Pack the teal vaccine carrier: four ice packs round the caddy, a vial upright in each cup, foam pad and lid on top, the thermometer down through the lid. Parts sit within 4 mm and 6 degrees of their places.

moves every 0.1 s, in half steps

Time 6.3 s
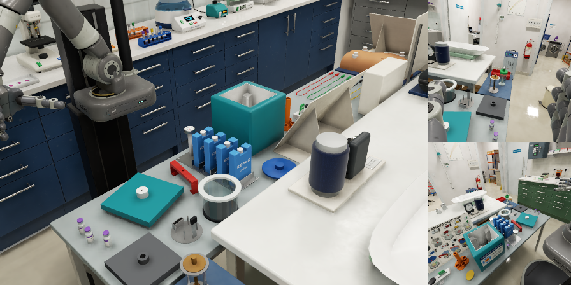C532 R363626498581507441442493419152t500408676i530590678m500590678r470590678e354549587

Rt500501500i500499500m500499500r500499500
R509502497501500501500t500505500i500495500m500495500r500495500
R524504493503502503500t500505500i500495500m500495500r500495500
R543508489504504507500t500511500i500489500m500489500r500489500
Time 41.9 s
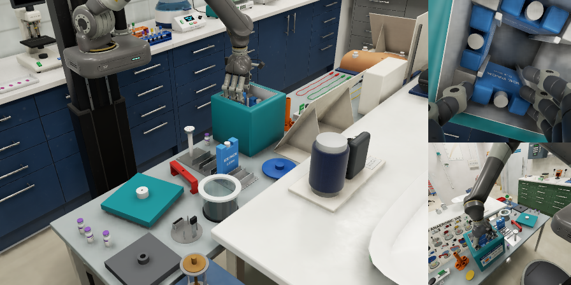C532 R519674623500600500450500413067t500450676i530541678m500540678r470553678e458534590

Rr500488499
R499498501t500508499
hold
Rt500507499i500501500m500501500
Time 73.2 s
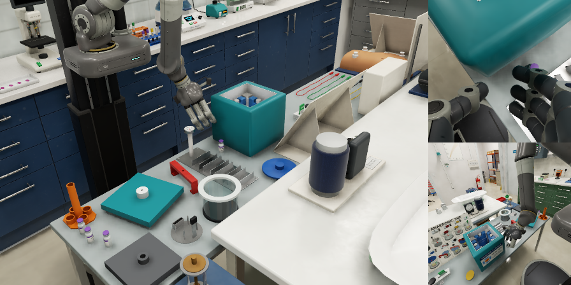C532 R483693606543590502514496401032t500471676i530526678m500526678r470527678e456534585

R516500470501464499500e474498453
R519504465501466499500e472504443
R520506463503468497500e468510433
R522508462503470497500
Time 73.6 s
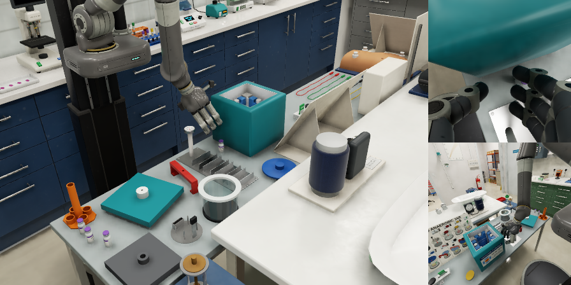C532 R487694598542589514539496408032t500471676i530526678m500526678r470527678e450534574

R522508462503472497500
R523508466503474497500
R523508469503478497500
R522506476503482497500
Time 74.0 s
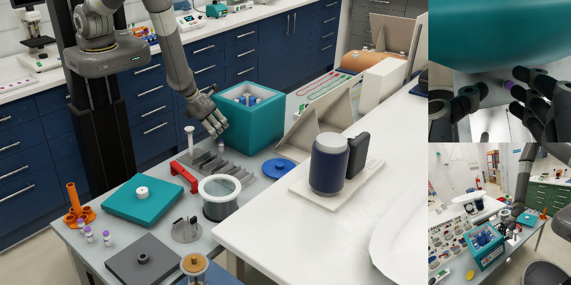C532 R492695591541588523555496417032t500471676i530526678m500526678r470527678e442539560

R517504483501486499500
R509502492
R503500497
hold
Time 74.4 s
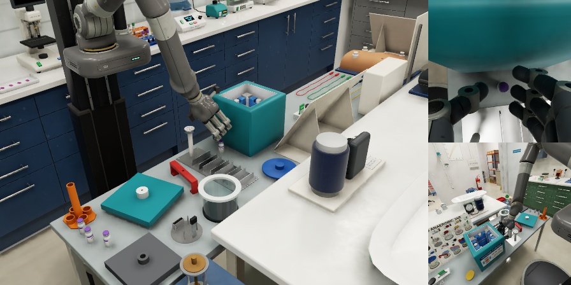C532 R494696590540588525559496419032t500471676i530526678m500526678r470527678e438542554

hold
R504508499
R510516496
R513522496
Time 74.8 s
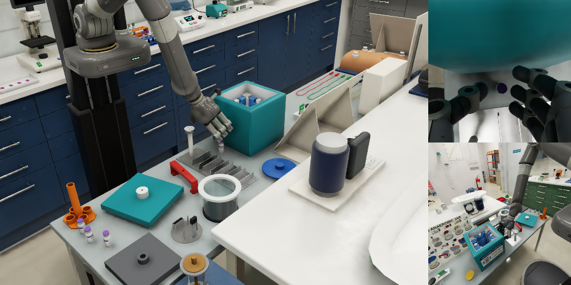C532 R495698589540588525559497419032t500471676i530526678m500526678r470527678e439543554

R511524497
R507528499
R501530499
R500528500
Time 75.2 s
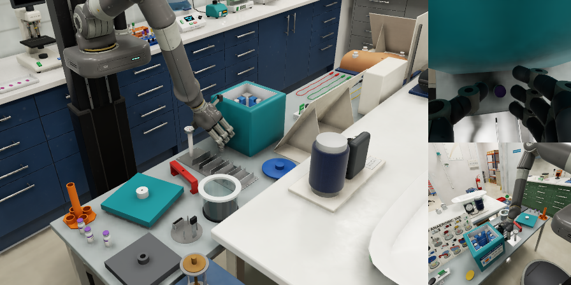C532 R497705589540588525559497419032t500471676i530526678m500526678r470527678e443549553

R499522499t500505500i500497500m500496500r500496500
R500514500i500491500m500491500r500490500
R500508500t500505500i500496500m500496500r500496500
Rt500505500i500496500m500495500r500495500
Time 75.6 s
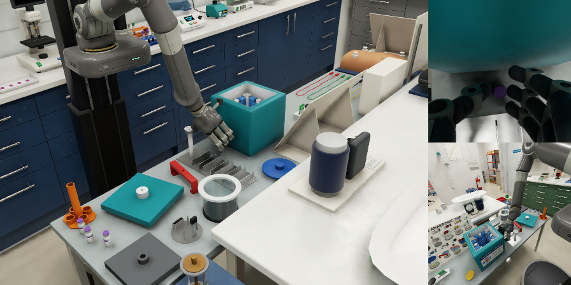C532 R496708589540588525559497419021t500476676i530521678m500521678r470520678e445552553

Rt500505500i500496500m500496500r500497500
Rt500506498i500497499m500497499r500496499
Rt500503500i500498500m500498500r500498500
Rt500505498i500499499m500498499r500498499
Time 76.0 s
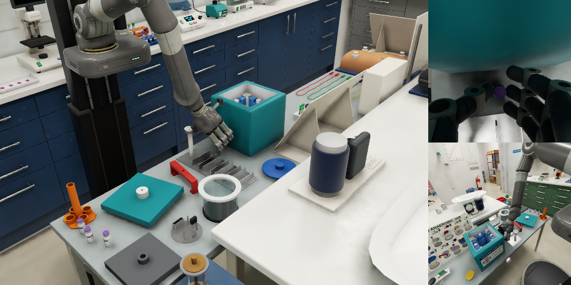C532 R497707589540588525559497419016t500480676i530518677m500519678r470517678e445552553

Rt500509497i500496499m500494498r500496499
R500496500t500511495i500495498m500492497r500495498
R500484500t500509497i500496499
R499466499
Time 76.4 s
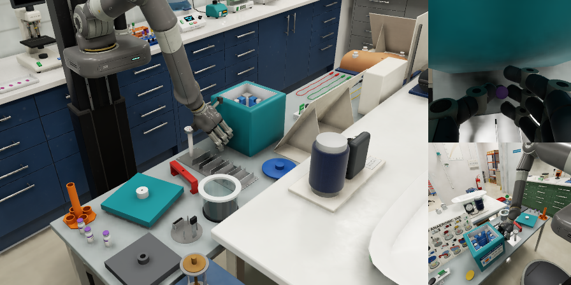C532 R497705588540588525559496419013t500484674i530514676m500520678r470513676e444551553

R497446494500502500500t500505498m500491497
R493436484501506501500t500504499r500500501
R482438467501510501500i500501501m500492498r500501501
R472448446500516500500t500503500m500491498
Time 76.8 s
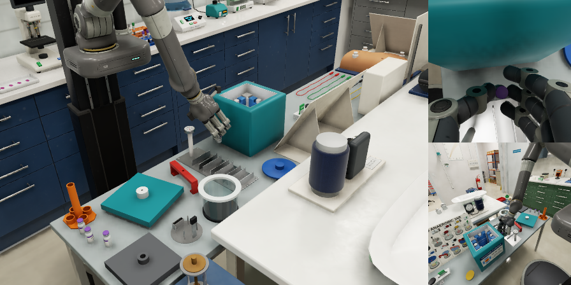C532 R494692583541588522554497416013t500483675i530514676m500520678r470513677e434540552

R463462427501524499500m500493498
R454474416501530499500t500502499m500494498e434472481
R446482410500534500500t500502500i500501501r500502501
R442484412500536500500t500501500i500502501m500495499
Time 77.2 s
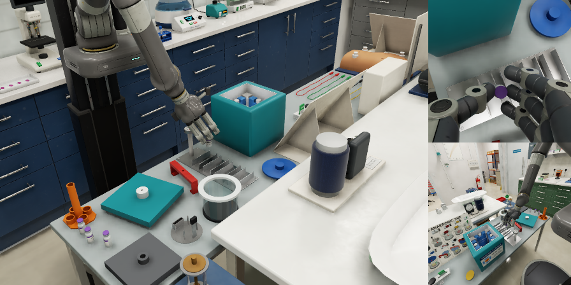C532 R483686565545588512532497405014t500482676i530515677m500519678r470514677e420533549

R439482412500536500500t500501500m500496499r500502501
R435482413500536500500t500500499i500502500r500502500
R432482416500536500500m500497499
R429484421500536500500
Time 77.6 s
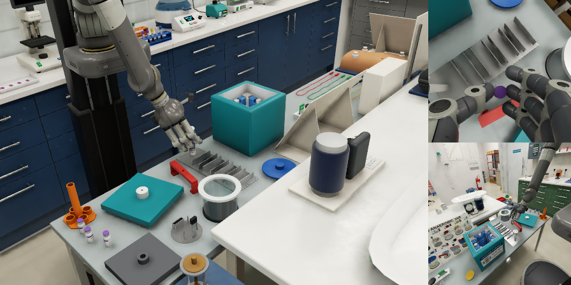C532 R468682546547588500505497400015t500480676i530517678m500519678r470516677e405528547

R426482424500536500500t500501500m500496499
R423482427500536500500t500504499i500499500m500495498r500499500e446478511
R419482431500538500500t500506498i500498499m500494498r500498500
R417482435500538500500
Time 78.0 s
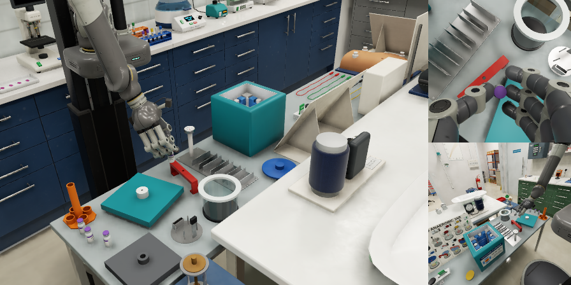C532 R450678530546588487477497403014t500481675i530516677m500518678r470515677e391524549

R414480438499538501500
R410482442499538501500t500504499m500496499
R409482447500536500500t500503499
R406482452500536500500r500501500
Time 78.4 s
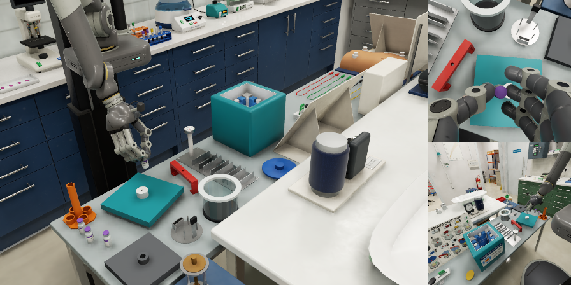C532 R430674517540588474450497413014t500482675i530515677m500519679r470514677e379520553

R403480455500538500500t500502499
R403482461500538500500t500502500i500501501
R400482463499536501500m500495498e469482528
R399482468499536501500e471482528
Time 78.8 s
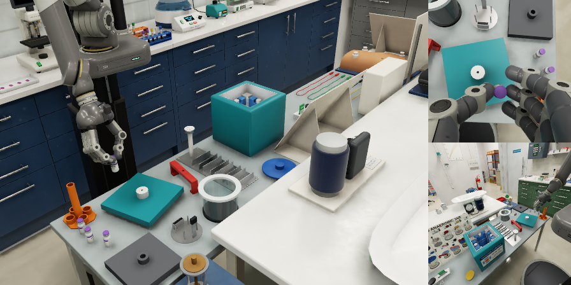C532 R408670509531588464428497431014t500481676i530516678m500518678r470515677e370516559

R397482472500534500500e467484529
R397484478501534501500t500502499m500496499e467486529
R398484479501534501500t500501499m500497499r500501500e469488528
R404488482499532501500e471492522
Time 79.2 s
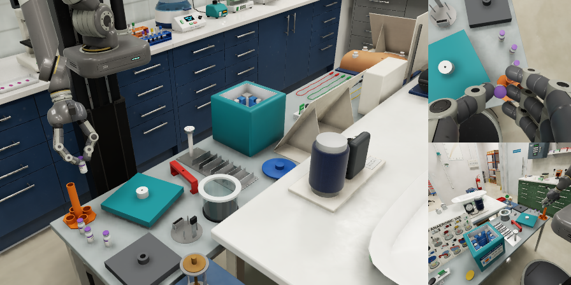C532 R385666504521588458412497452015t500480676i530517678m500518678r470515677e361513566

R417504489499526501500i500501500e480502505
R434522492500520500500t500502500i500500499m500496499
R458544494500514500500t500504499i500499500r500499500
R476564498499508501500t500505499m500495499
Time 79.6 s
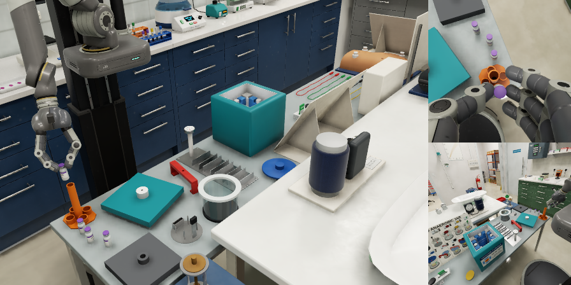C532 R372673502515588455407498464014t500481676i530516677m500518678r470516677e356516563

R490584498500504503500m500495498
R497594500t500504499m500495498
R501590501t500502499m500496498
R501576501t500501500i500501500m500496499
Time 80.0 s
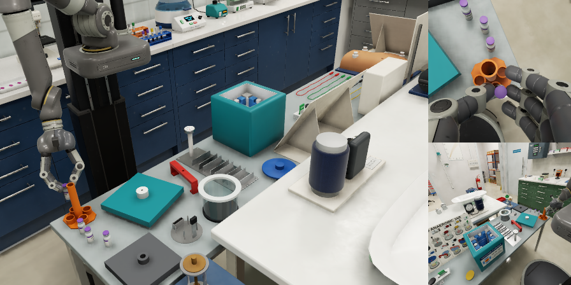C532 R371693502514588455406497465014t500481676i530516678m500519678r470515677e356532547

R501554501r500501501e506552460
R501536501t500501500m500497499e506534475
R503518500e504518487
Rt500501499e504504496
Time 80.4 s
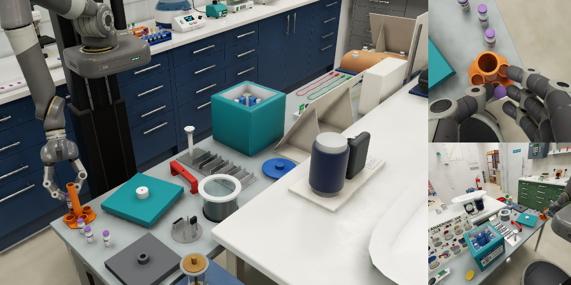C532 R371699502514588455406497465015t500481676i530517678m500519678r470516678e356540541

hold
hold
R504504499
R510508499
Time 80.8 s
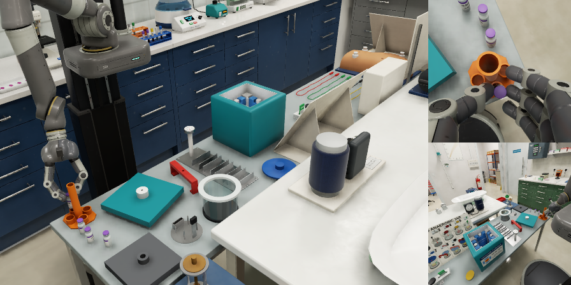C532 R372700502514588455406497465015t500480676i530517678m500518678r470516678e357540541

R508510500499500501500m500497499
R503510500t500502499
R500510500t500503499m500496499
R499510499
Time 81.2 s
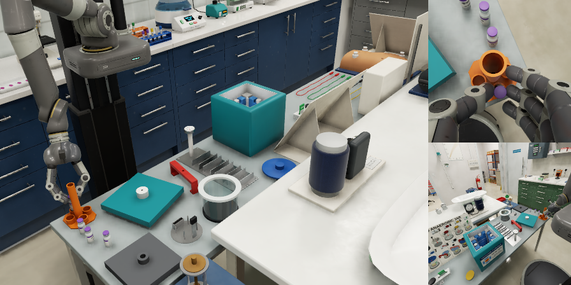C532 R373702502513588454406496465015t500481676i530517678m500518678r470516678e358543539

R500512500
R500514500
R500514500
R500512500
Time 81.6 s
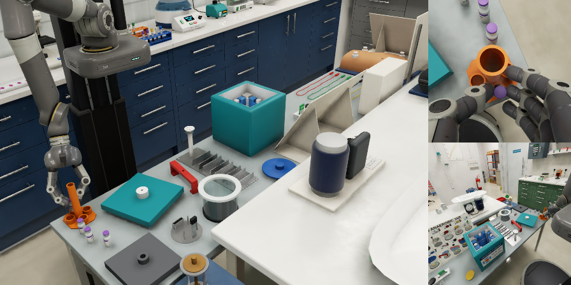C532 R373705502513588454406496465014t500481676i530517678m500518678r470516678e358545537

hold
hold
hold
Rt500501500m500498500
R500498500t500501500m500499500
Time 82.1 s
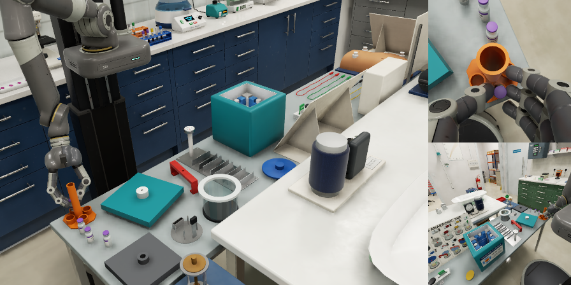C532 R373706502513588454406496465015t500481676i530517678m500519678r470516678e358546537

Rt500498500i500502500m500501500r500502500
Rt500497500i500503500m500503500r500503500
Rt500496500i500505500m500504500r500505500
Rt500495500i500505500m500505500r500506500
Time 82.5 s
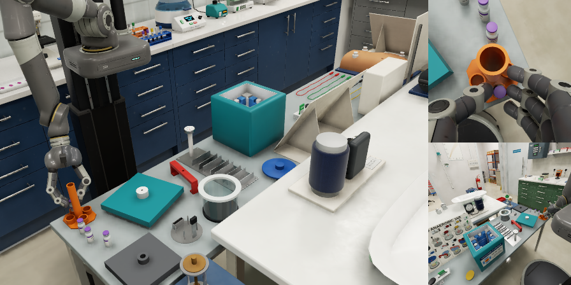C532 R373706502513588454406496465020t500478676i530519678m500521679r470519678e358546537

Rm500503499
hold
R500494500
R500484500
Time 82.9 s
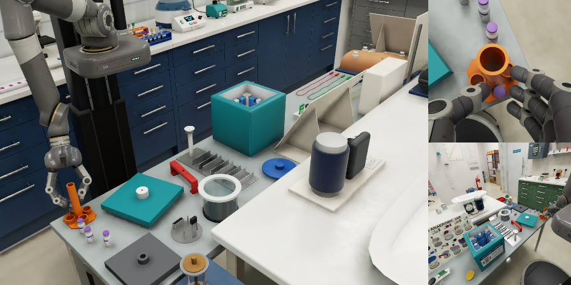C532 R373705502513588454406496465026t500474676i530523678m500524678r470523678e358546537

R500470500i500501500
R500456500
R500448500
R500448500
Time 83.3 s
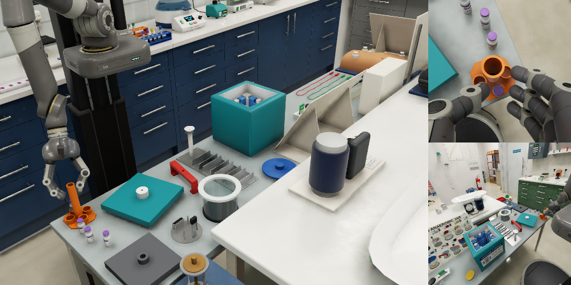C532 R373696502513588454406496465026t500474676i530524678m500524678r470523678e358537542

R500448500
R501448501e508452537
R500454500
R500466500
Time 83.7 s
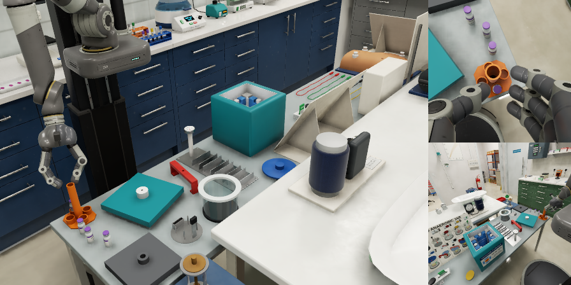C532 R373685502513588454406496465026t500474676i530524678m500524678r470523678e360527550

R499480499
hold
R501498499
hold
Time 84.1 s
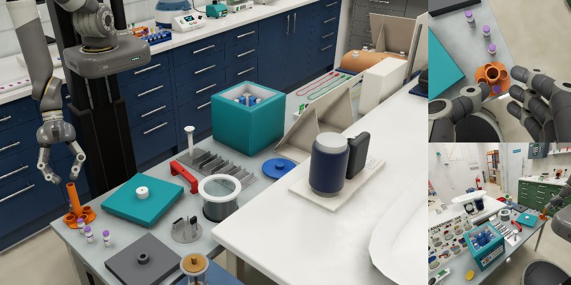C532 R373683502513588454406496465026t500474676i530524678m500524678r470523678e360525552

hold
Rt500497501i500505502m500503501r500506502
Rt500481506i500525505m500519505r500521504
Rt500456506i500560502m500542505r500557502
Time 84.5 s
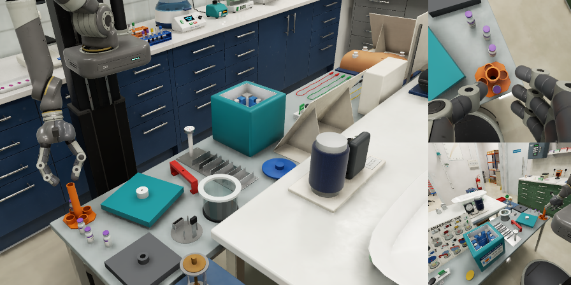C532 R373682502513588454406496465045t500466679i530538682m500534681r470536682e360525552

Rt500440500i500584485m500557500r500580488
Rt500453496i500566481m500548495r500571480
Rt500472494m500529494r500541481
Rt500483494i500516489r500516490
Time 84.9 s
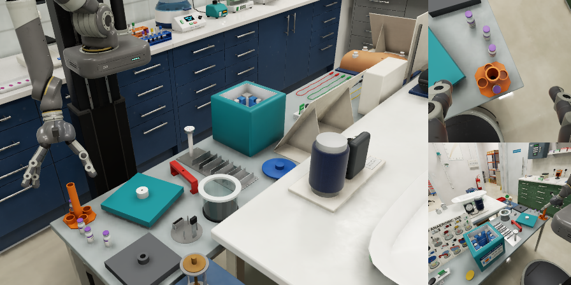C532 R373682502513588454406496465151t500414678i530613666m500588679r470613666e360525552

Ri500513490r500513490
Rt500495498i500510492
R503502494503500500500t500503499m500495500
R510508485507500501500
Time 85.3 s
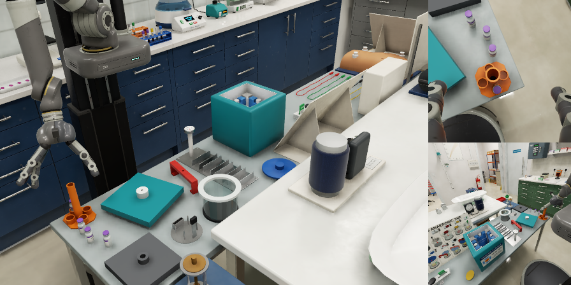C532 R373683501513589456406496465152t500410676i530624658m500587678r470624658e360525552

R520516469510500504500t500511500m500489500
R527522456515500507500t500507502i500498501m500488503r500499501
R532526447521502507500t500501500i500501500m500499500r500501499
R536530437523502509500t500506499m500494499
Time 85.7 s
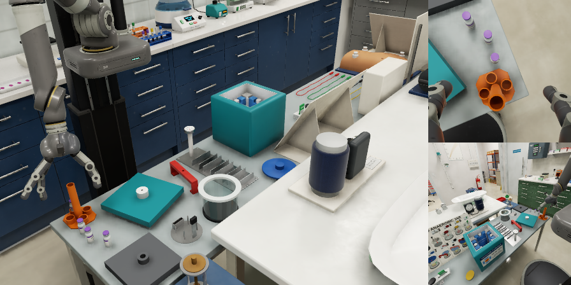C532 R379688491509594468406497466139t500416677i530624658m500579680r470624658e367529546

R536532437523502509500t500508499m500493498r500501499
R533528445520500509500t500509499m500491499
R526522458515500507500t500509499m500489499
R516518470510500504500t500508500m500488500
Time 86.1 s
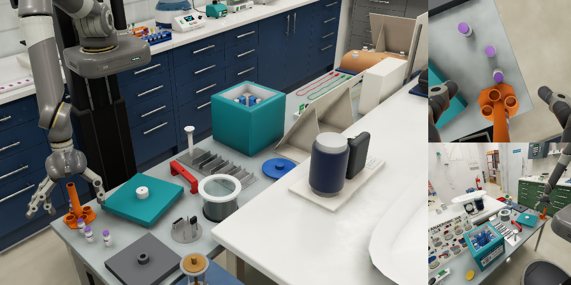C532 R385694480504598481406497466116t500427676i530625657m500566678r470625657e375538538

R509512483t500507500m500488500
R503504494501500501500t500507500m500487500
R500500500t500508500m500488500
Rt500508500m500488500
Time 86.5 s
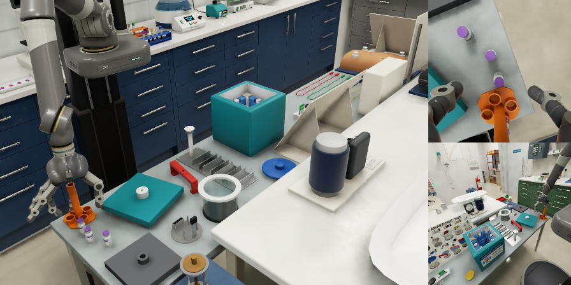C532 R386696479503598483406497465093t500435676i530625657m500551678r470625657e377540536

Rt500509500m500488500
Rt500509500m500488500
Rt500510500m500488500
Rt500510500m500488500
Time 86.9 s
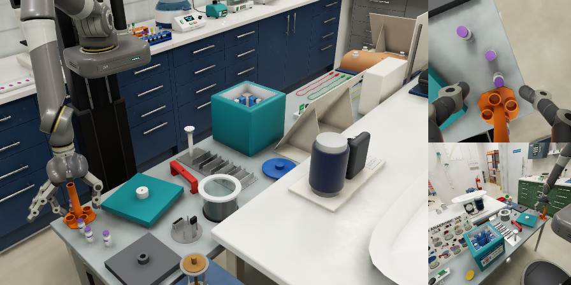C532 R386696479503598483406497466070t500445676i530625657m500538678r470625657e377540536

R497500500t500509500m500488500
Rt500511500m500495500
Rt500512500m500495500
Rt500512500m500497500
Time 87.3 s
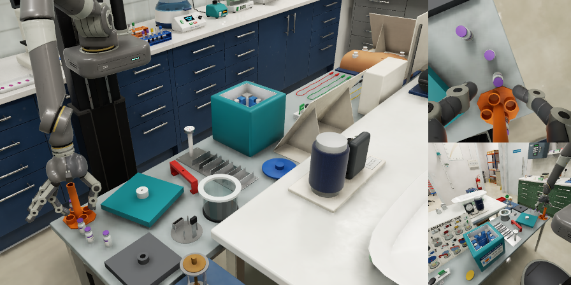C532 R386696479503598482406497466049t500457676i530625657m500529678r470625657e377540536

Rt500512500
Rt500513499
Rt500506498i500498502m500490497r500498502
R500504500t500503500i500500501m500499500r500501500
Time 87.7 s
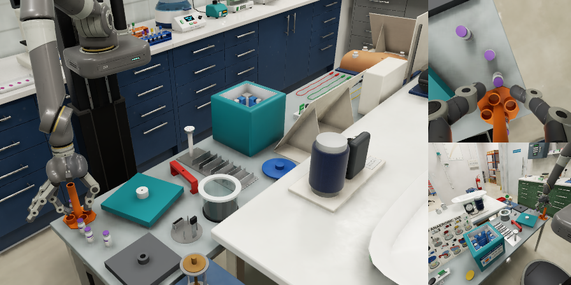C532 R386696479503598482406497466032t500468675i530624657m500523677r470624657e377540536

R501514499t500503499m500496499r500500501
R501528499t500512498i500496504m500487496r500496504
R501536499t500500501i500499500m500502501r500500499
R501536499t500501501i500501499m500506502r500501499
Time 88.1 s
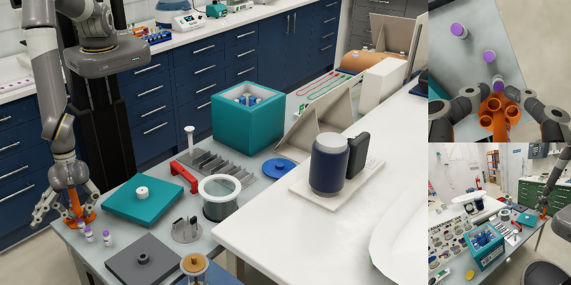C532 R386702479503598483406497466022t500473675i530622659m500519676r470622659e377544534

R501532501
R500524500t500507500m500497501
R500514500t500510500m500496500
R500506500t500505500m500495500
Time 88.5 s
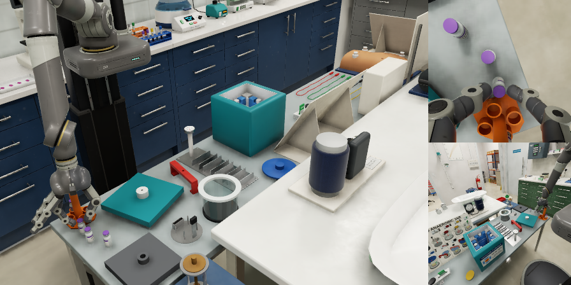C532 R386707479503598483406497466020t500478676i530625657m500521678r470624657e378549532

Rt500505500m500495500
Rt500502499m500495499
Rt500510496i500496503m500484494r500495504
Rt500517493i500493506m500474488r500493506
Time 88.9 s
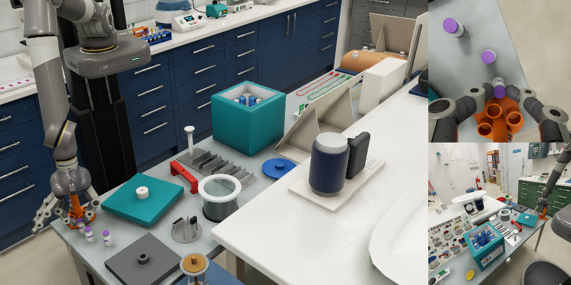C532 R386707478503598482406497466013t500480675i530622659m500517677r470622659e378549531

Rt500519492i500493506m500472487r500493506
Rt500518493i500492506m500474488r500492506
R500494500t500516494i500492506m500476489r500492506
R501480501t500515494i500492506m500477489r500492506
